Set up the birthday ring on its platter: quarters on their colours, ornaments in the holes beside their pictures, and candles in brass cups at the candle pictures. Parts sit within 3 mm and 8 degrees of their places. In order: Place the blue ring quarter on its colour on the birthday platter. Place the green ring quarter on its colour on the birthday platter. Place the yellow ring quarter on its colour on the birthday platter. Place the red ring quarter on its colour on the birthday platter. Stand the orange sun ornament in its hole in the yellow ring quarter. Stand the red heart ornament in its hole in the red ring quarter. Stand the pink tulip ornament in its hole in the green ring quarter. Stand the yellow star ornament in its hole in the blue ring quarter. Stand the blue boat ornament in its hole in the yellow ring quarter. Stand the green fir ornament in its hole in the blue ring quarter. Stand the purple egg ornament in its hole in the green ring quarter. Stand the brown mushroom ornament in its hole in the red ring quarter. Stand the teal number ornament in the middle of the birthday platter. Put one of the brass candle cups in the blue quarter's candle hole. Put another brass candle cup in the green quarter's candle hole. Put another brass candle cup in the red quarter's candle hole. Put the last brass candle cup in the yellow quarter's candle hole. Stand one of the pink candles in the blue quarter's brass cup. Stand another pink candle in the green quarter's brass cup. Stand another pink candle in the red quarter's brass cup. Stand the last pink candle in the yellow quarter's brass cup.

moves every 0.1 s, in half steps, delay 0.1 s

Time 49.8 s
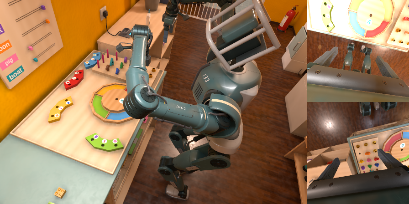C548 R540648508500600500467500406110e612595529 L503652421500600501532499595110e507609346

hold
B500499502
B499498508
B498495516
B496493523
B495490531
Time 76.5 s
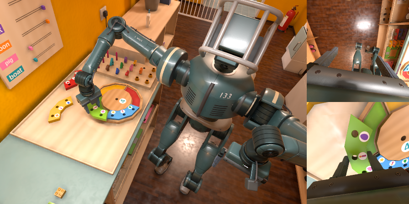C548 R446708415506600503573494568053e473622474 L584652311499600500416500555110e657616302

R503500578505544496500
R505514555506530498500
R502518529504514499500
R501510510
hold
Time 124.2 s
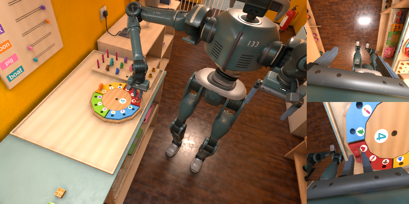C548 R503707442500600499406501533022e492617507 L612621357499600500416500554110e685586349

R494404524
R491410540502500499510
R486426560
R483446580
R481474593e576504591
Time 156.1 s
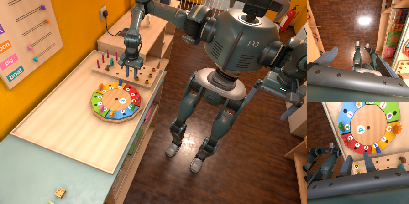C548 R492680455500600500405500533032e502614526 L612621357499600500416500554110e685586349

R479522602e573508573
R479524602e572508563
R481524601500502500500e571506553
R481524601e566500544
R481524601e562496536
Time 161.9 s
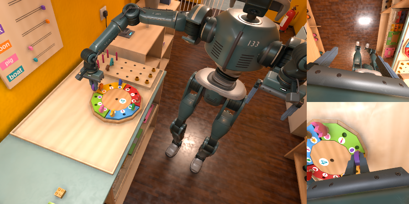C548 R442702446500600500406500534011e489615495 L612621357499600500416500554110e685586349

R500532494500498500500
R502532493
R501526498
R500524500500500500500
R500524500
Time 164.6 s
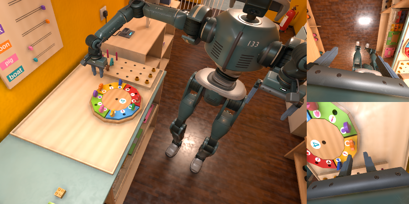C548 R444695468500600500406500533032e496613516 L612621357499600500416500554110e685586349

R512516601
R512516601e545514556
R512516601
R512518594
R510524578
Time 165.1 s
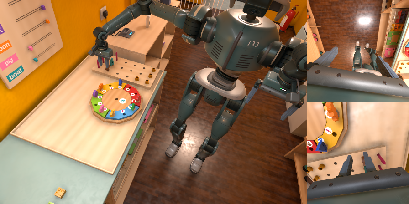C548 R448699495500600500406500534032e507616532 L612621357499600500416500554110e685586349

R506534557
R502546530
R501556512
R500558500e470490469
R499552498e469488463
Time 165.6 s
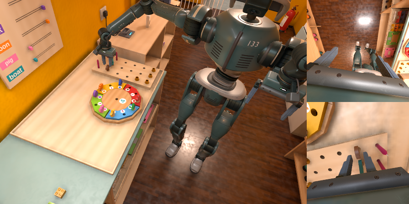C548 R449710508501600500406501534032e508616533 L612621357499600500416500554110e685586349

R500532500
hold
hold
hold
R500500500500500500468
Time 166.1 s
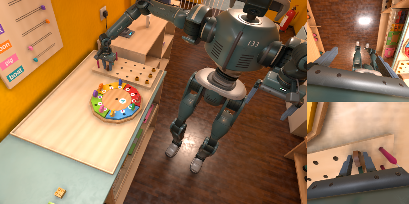C548 R449717508500600500406500534032e504615528 L612621357499600500416500554110e685586349

R500500500
hold
hold
hold
hold
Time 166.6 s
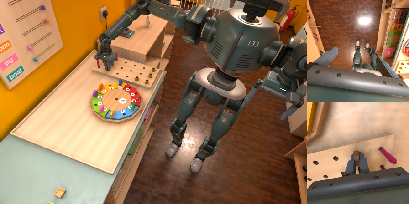C548 R449717508500600500406500534011e504615528 L612621357499600500416500554110e685586349

hold
hold
R500474500
R501446498e523488529 Le498500501
R508430492
R515426485
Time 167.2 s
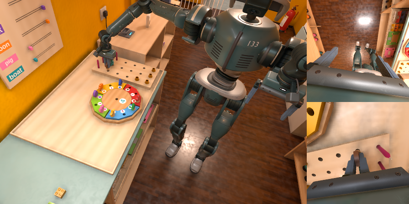C548 R449709508500600500406500534011e506614532 L612621357499600500416500554110e685586349

R529432471
R546448456
R562468439e521498521
R571484428
R574490425498500499500
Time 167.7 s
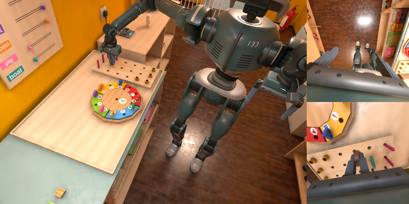C548 R461695496500600500406500534011e514611539 L612621357499600500416500554110e685586349

R575492427
R575492427e495502497
R575496427e489506491
R573504427
R568514433
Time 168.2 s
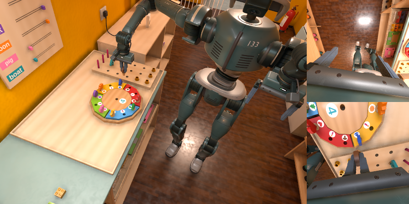C548 R481693477500600500406500533011e514611539 L612621357499600500416500554110e685586349

R547534453
R525550476
R509536493
R502512499
hold
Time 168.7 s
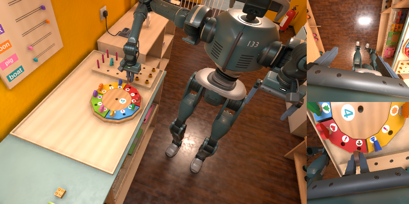C548 R490702468501600500406501534011e507612532 L612621357499600500416500554110e685586349

hold
R495518505
R494534508499498502500
R495536505
R499528502
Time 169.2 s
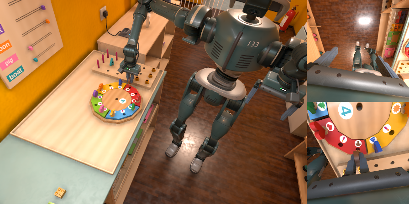C548 R489706469500600499406500533011e506612531 L612621357499600500416500554110e685586349

R500524500
R500526500
R500526500
R500524500
R500514500
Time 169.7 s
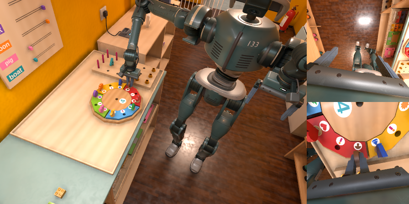C548 R489713469499600499406500533011e503613528 L612621357499600500416500554110e685586349

hold
hold
R500502500500500500511
hold
hold
hold
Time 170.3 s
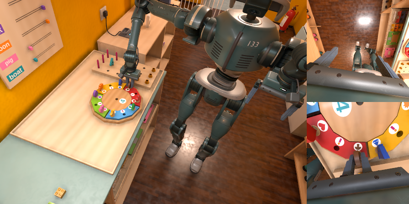C548 R489715469499600499406500533022e503613527 L612621357499600500416500554110e685586349

hold
hold
R499470498
R498440501
R495416505e535492544
R493404510e543496548
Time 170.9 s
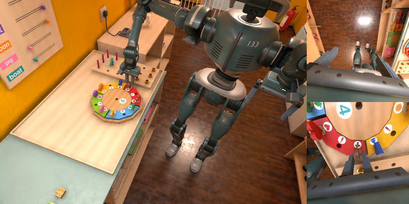C548 R489706469499600499406500533022e505612530 L612621357499600500416500554110e685586349

R482402526e551500548
R473412543502500499510
R460436563
R448464579
R444492589499502498500
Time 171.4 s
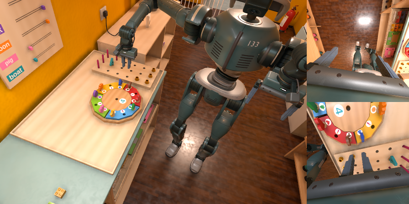C548 R482684481499600499405499533022e518611542 L612621357499600500416500554110e685586349

R445514591e526502518
R444528589e515506510
R443534587e502504501
R445536586502500501500e495504497
R447536586e493508498
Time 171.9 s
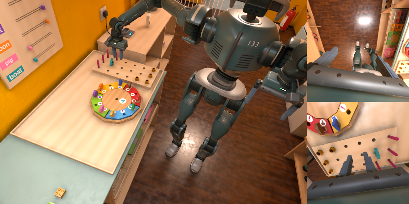C548 R466689504500600499406501534032e524611547 L612621357499600500416500554110e685586349

R450536581e485508492
R454536573502500499500e482510486 Le500500500
R467544551e479514483
R481554528
R493560512
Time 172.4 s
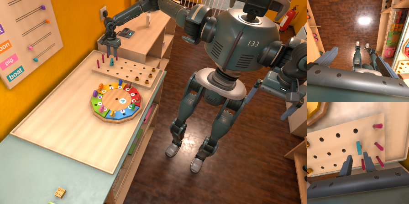C548 R455701522501600500406501534032e520613544 L612621357499600500416500554110e685586349

R497562505
R500562500
R500556500e478514479
R500532500
hold
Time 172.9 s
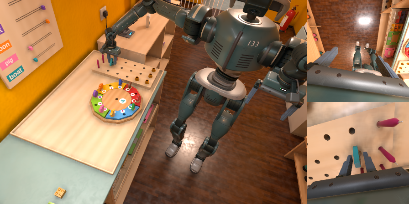C548 R454717523501600500406501534032e513616538 L612621357499600500416500554110e685586349

hold
hold
R500500500500500500468
hold
hold
hold
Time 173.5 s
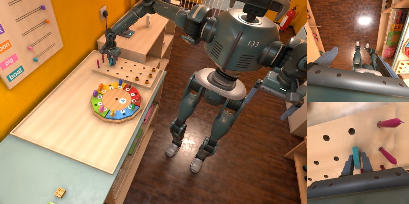C548 R454717523500600500406500534018e512617538 L612621357499600500416500554110e685586349

hold
hold
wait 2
R500476500
R501448498
R504428491
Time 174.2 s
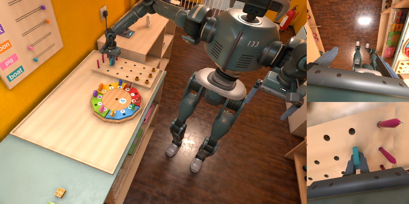C548 R454715523500600500406500534011e513616538 L612621357499600500416500554110e685586349

R504424478
R508436456e516490514
R514454434e505496505
R519474414e492498494
R520488401e479496485
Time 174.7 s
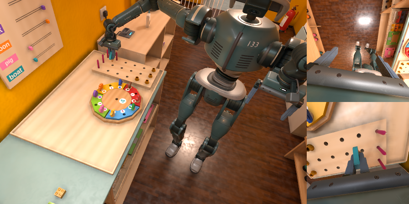C548 R456698514500600500406500534011e519613543 L612621357499600500416500554110e685586349

R520496395498500501500e470502475
R522496396
R524496395
R522496396
R522496396
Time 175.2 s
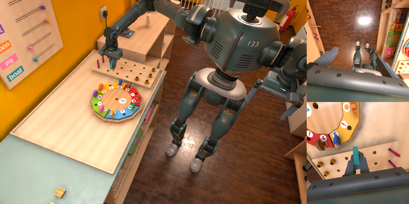C548 R462695487500600500406500534011e511613537 L612621357499600500416500554110e685586349

R523496398
R523496398
R522498396
R522502396
R521512405
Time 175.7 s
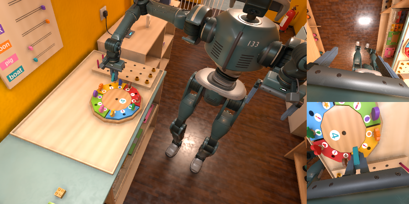C548 R468694459500600500406500534011e499613522 L612621357499600500416500554110e685586349

R514532434
R507548467
R503534489
R501512498
hold
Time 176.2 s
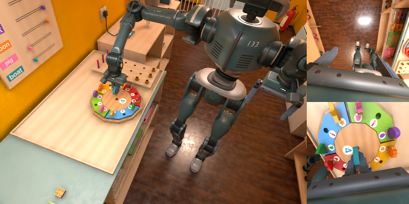C548 R472702444500600500406500534011e493616508 L612621357499600500416500554110e685586349

R500500500
R498502501
R500516500498498501500
R504530499
R502534499e494500485
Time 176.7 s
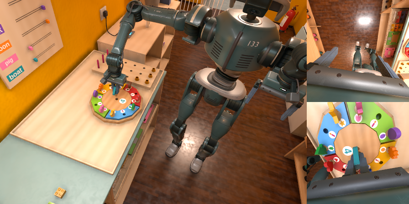C548 R472703443500600499406500533011e492616508 L612621357499600500416500554110e685586349

R500528500
R500524500
R501524502
R500524500
R500524500
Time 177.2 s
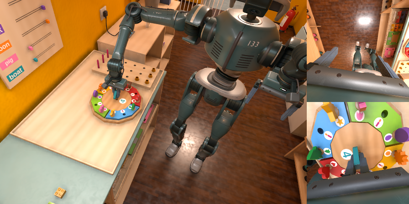C548 R472711443500600499406500533011e491617505 L612621357499600500416500554110e685586349

R500514500
hold
hold
R501504502500500500511
hold
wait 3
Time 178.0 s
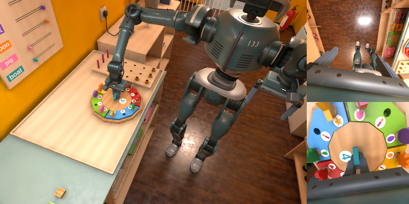C548 R472714443500600499406500533011e491618503 L612621357499600500416500554110e685586349

hold
hold
hold
R499472498
R500442500
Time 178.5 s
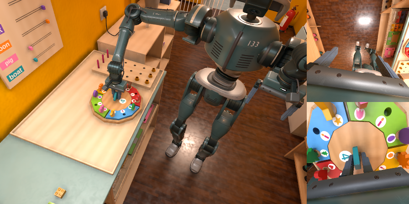C548 R472714443500600499406500533022e491618503 L612621357499600500416500554110e685586349

R509418510
R523412523500500500518
R543432542
R563464559
R572498569
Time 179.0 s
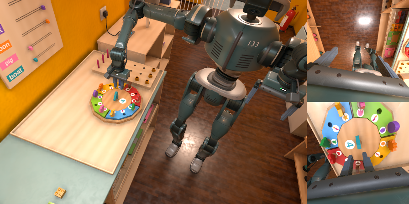C548 R477696448499600499406500533032e496614516 L612621357499600500416500554110e685586349

R574518570501502498500
R575528572e548498561 Le498500501
R575530572e552496558
R574530570e551492554
R572530571e550482546
